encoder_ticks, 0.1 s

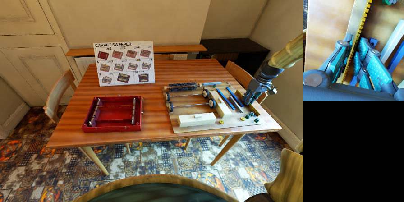R joints 144 31 -30 97 -6 -38 -36, 608 -697 814, 0 1 -100, 2 100 1, 14. Torso joints 520. Base. Head -8 44. Camera 131 -13 1371, 71 -10 -70, -15 -99 0
3690,2399,1708,3151,1984,1618,1640,14,520,0,0,2048,1951,2554

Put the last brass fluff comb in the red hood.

3691,2399,1708,3150,1984,1617,1640,0,520,0,0,2048,1951,2554
